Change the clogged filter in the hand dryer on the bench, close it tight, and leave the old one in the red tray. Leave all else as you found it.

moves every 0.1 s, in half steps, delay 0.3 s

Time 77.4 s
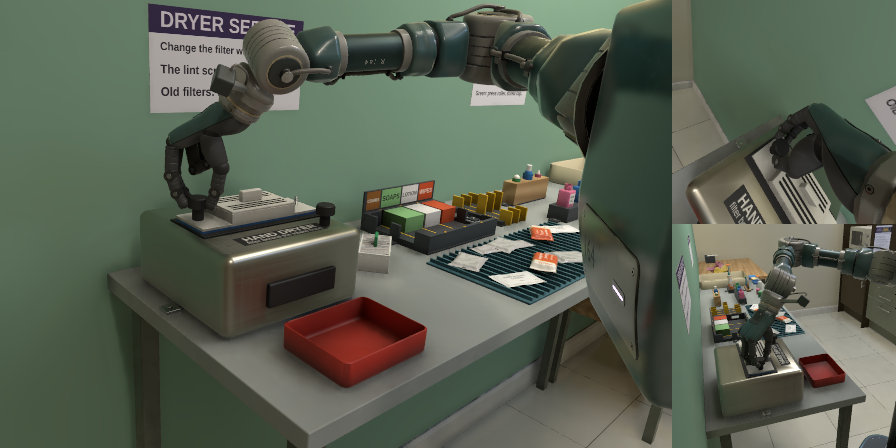C517 R458553441500600500405500532022t514524624i525561625m505562626r490543556l478542551e559496461

R502498498500542502500t500493500i500510500m500508499r500499502l500499501e482508499
R504500498500582500500t501495500m501512499r500497503l500498505
R502502498500610500500t501498500i499508500m501509499r500498506l500499504
R500500498502620500500t501502500i499503500m501503500r500499504l501498504
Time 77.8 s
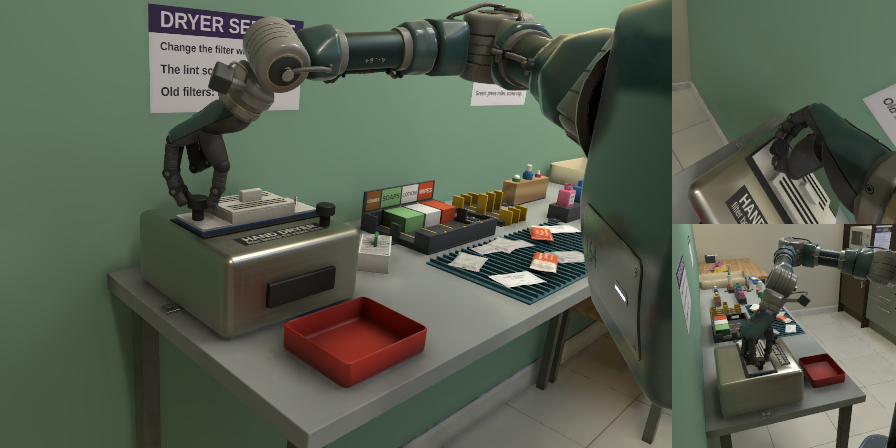C517 R458553441500600500412500548033t514520624i525568625m505568626r490542557l478541551e558497461

R500500498502626500500r500500503l501499504
R502500498502628500500r500500502l501499504e393476455
R504500498502628500500r500500502
R506500498504626498500r500500502e406478444
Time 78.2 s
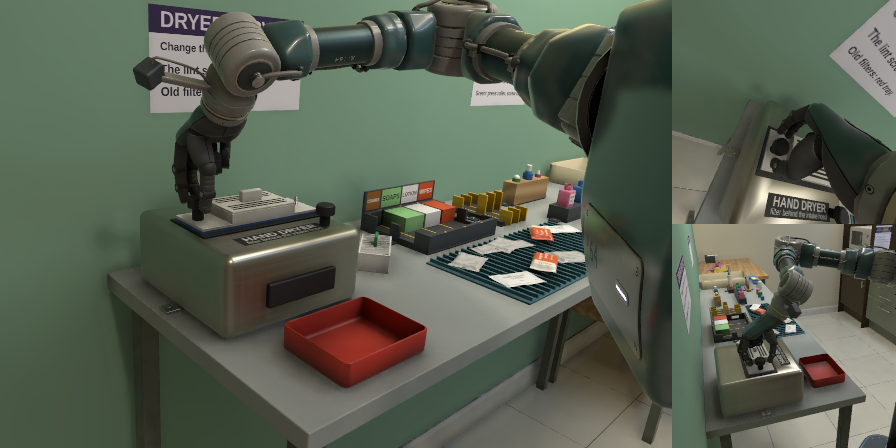C517 R458553441500600499466501594038t514520624i524573625m506574625r490540562l479539556e540493456

R506502496502626498500r500500502l500500501e418472441
R504498498502628500500r500500502e428480445
R502498498502628500500e441496452
R504500498502626498500e453510463
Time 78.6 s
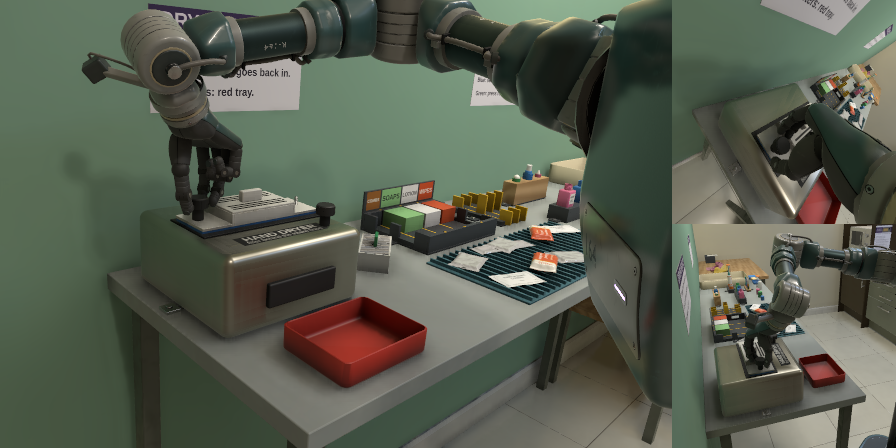C517 R459554440500600500551500586037t515521624i524573625m506573626r490540564l479539559e521489445

R502498498502624498500
R502498496502624500500e479528489
R502500496502626500500
R502500496502626502500
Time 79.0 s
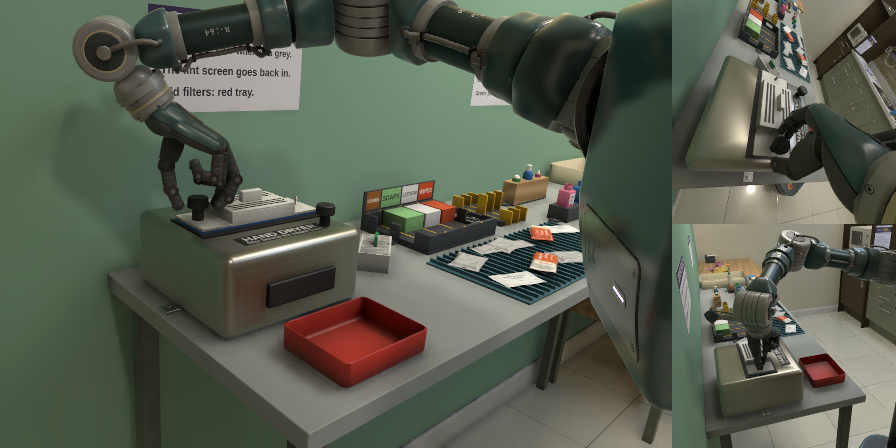C517 R458553440500600500599500515037t515521624i524573625m506573626r490540566l479539559e512490438

R504500498502626502500
R504498498502626502500
R504498498502626502500
R502498498502626502500
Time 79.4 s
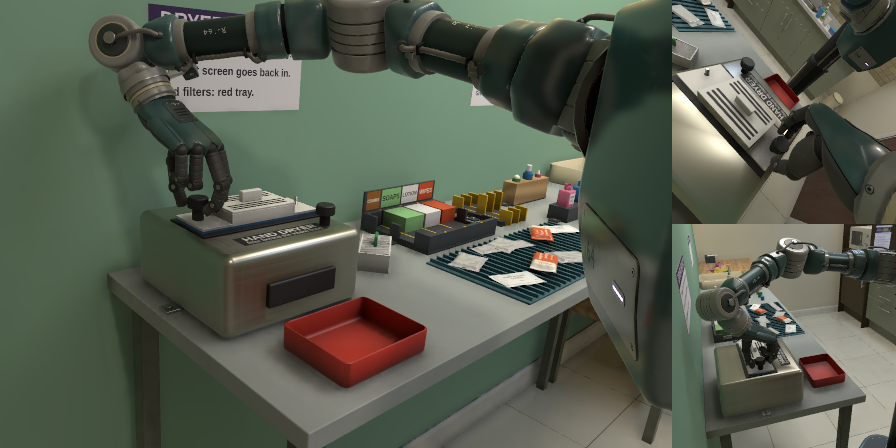C517 R458553440500600500575500434037t515521624i524573625m506573626r490540566l479539559e515494442

R502498496502626502500e606492555
R502498496502626502500
R502496496502620504500
R502498496504614504500
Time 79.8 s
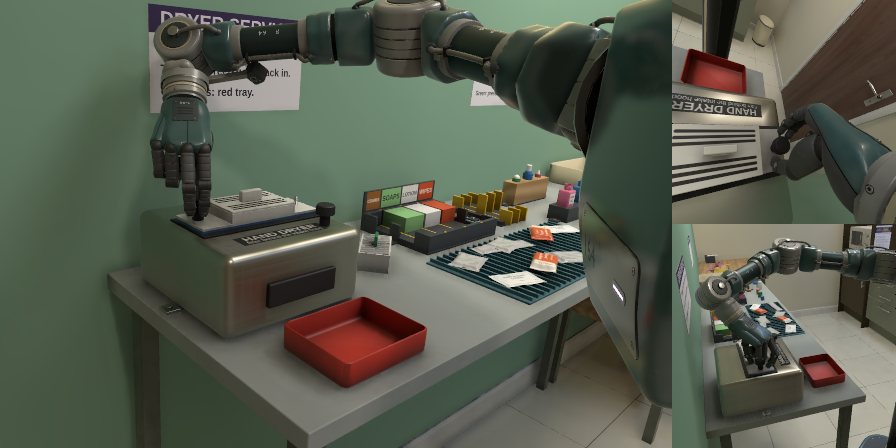C517 R458553441501600500497500400037t515521624i524573625m506573626r490540566l479539559e533494453

R500498494502592504500
R500498494500550504500
hold
hold
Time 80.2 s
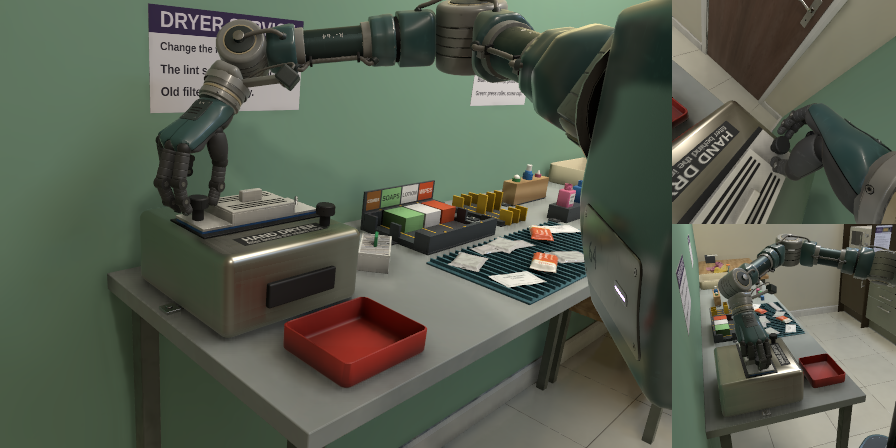C517 R458553441501600500428500431037t515521624i524573625m506573626r490540566l479539559e553493459

R502498496
hold
hold
R504498498
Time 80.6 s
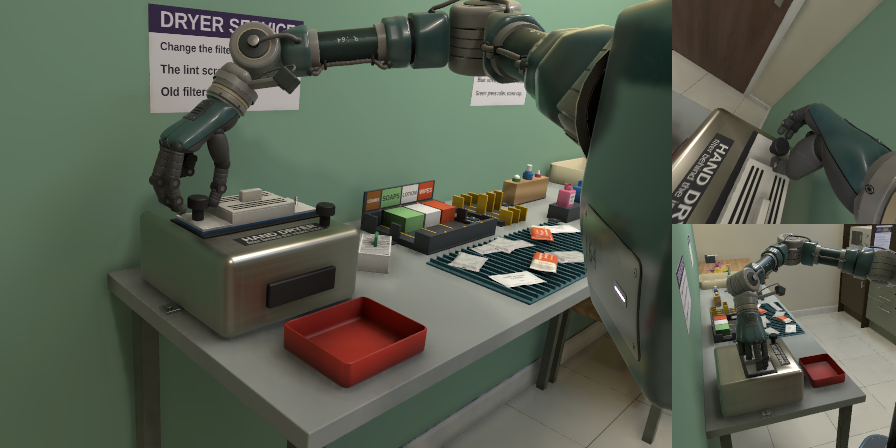C517 R457554441500600499423500436037t515521624i524573625m506573626r490540566l479539559e555493460

R504498498
R504498498502502500500
hold
R504498496500500500500
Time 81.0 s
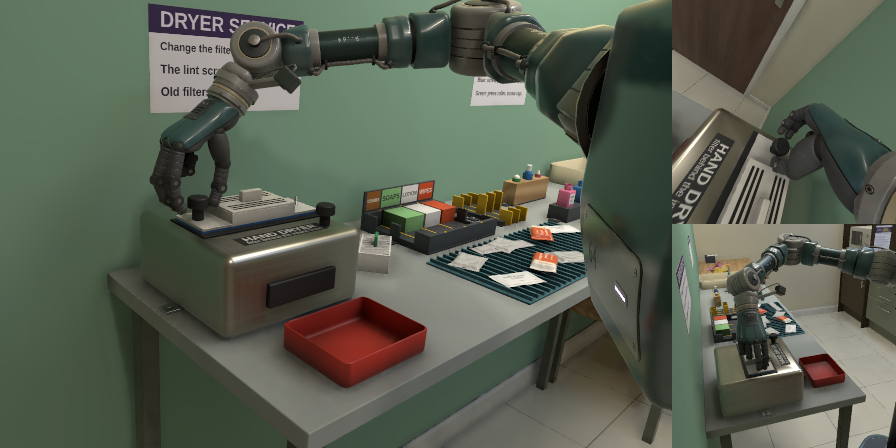C517 R458553441500600499423499436037t515521624i524573625m506573626r490540566l479539559e555493460

R502498498
Rt500501501i500497500m500497500
Rt500504501i500495500m500495500
Rt500505500i500495500m500495500
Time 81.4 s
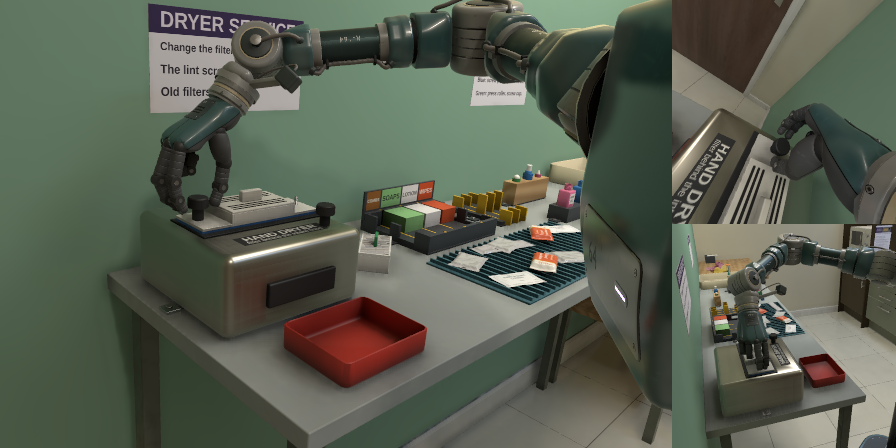C517 R458553441500600500423500436037t515521624i524573625m506573626r490540566l479539559e555493460

Rt500506500i500495500m500494500
Rt500506500i500495500m500494500
Rt501500500i500495500m500494500
Ri500494500m500494500
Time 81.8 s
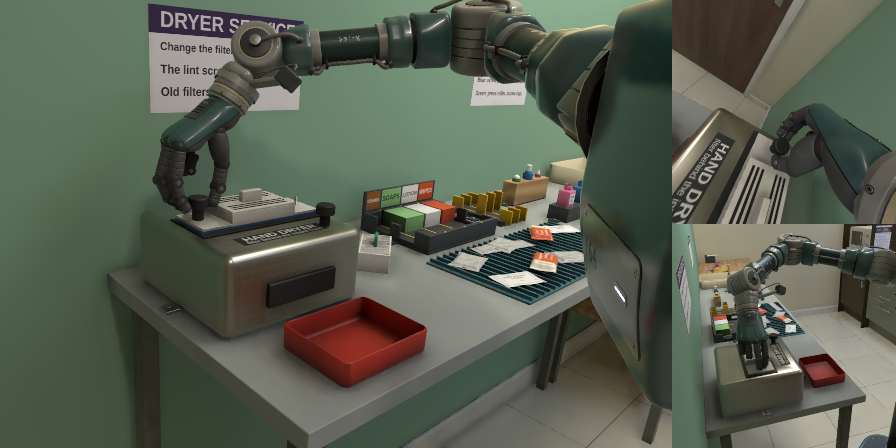C517 R458553441500600500423500436028t515525625i524567626m506568626r490540566l479539559e555493460

Rt500505499i500498499m500498499
Rt501514497i499496499m500496498r500500499l500501499
Rt501522494i499494497m500494496r500500497l501500497
R504498498500496500500t502524493i498491497m500491496
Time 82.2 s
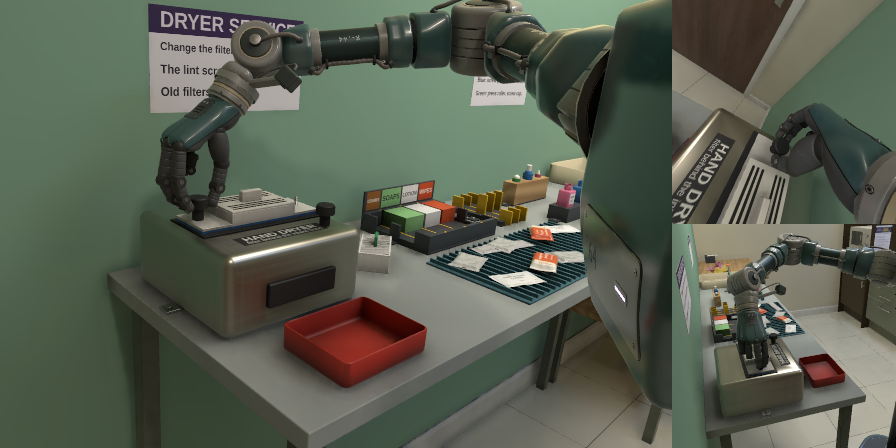C517 R458553441500600500423500436023t515524625i524563626m506563626r490540566l479539559e555493460

R502498496500460500500i498490497m499490496r500500497l501500497e472518498
R502496496500418500500t502521494r500500497l500500497
R502498496498388498500
R502496496498378498500r500500497l500500498
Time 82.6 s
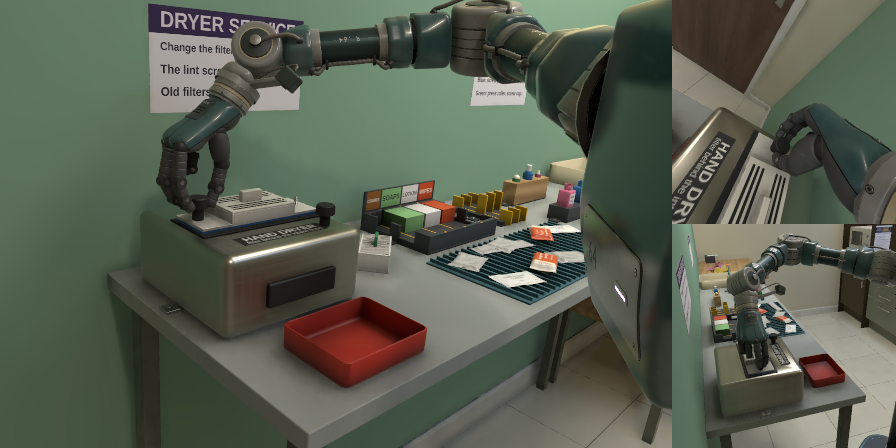C517 R458553441500600500429500429020t515528624i524564625m506564625r491540563l479539557e553494460

R502496494498374498500r499500497l500501498
R504496496498372500500
R504496496498372498500e391502435
R506496496498372498500t500521493r500501498l500501498
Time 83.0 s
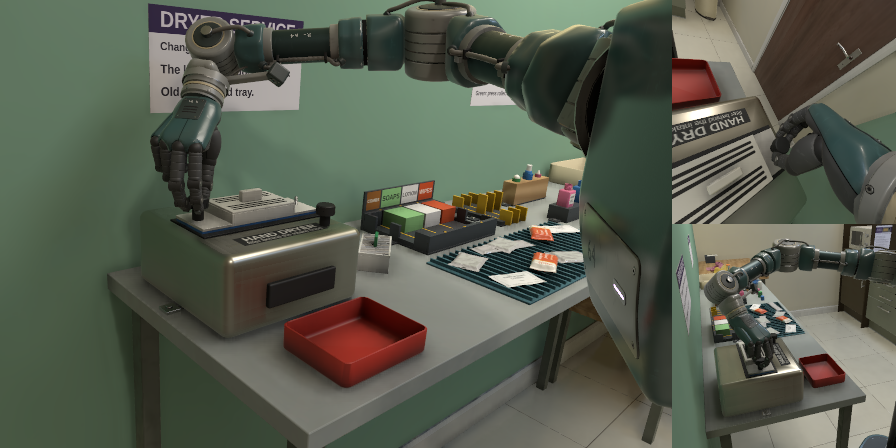C517 R458553441500600500502500400020t516528625i523564626m505563625r491540559l479539554e533496453

R506496496500372498500e426484441
R506494496500374498500e447470449
R504494498500374500500t499521493r500502499l500501499e465462462
R504494498500372500500
